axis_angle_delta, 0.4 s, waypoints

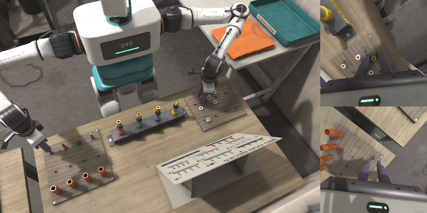R 340 -438 79, 0 0 -100, -87 -49 0, 26. L 318 318 15, 0 0 -100, -93 37 0, 33. Base. Camera 831 -149 991, -47 22 -85, 37 93 3

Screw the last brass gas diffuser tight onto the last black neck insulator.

right position: 0.0 0.0 -0.1
left position: 0.0 0.0 -0.1; gripper: 0.0
base: 0.0 0.0 0.0
